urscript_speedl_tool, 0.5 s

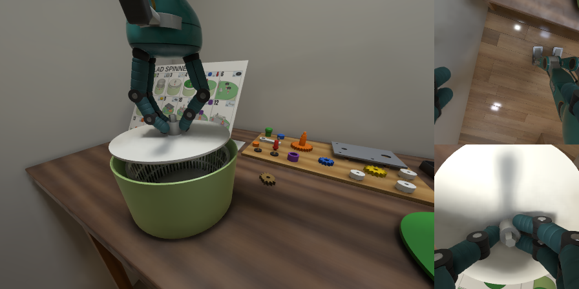R -66 59 221, -1 100 0, -100 -1 -3, 11, tips 0 -14 145, 12 14 146, -12 15 146. L -376 -86 131, 0 100 1, 97 0 -25, 112, tips 0 65 146, 12 -64 147, -12 -64 147. Base. Head 14 24. Camera 216, 0 41 91, 100 0 0

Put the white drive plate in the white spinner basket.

speedl(in_tool([-0.005, -0.007, 0.048, -0.03, 0.02, -0.03]), a=5) # right
rq_move(255) # right
set_thumb([0.000, 0.000, 0.000]) # right
set_index([0.000, 0.000, 0.000]) # right
set_middle([0.000, -0.002, 0.000]) # right
speedl(in_tool([0.000, 0.000, 0.000, 0.00, 0.00, 0.00]), a=5) # left
rq_move(28) # left
set_thumb([0.000, 0.000, 0.000]) # left
set_index([0.000, 0.000, 0.000]) # left
set_middle([0.000, 0.000, 0.000]) # left
set_base([0.000, 0.000, 0.000])
set_head([0.00, 0.00])
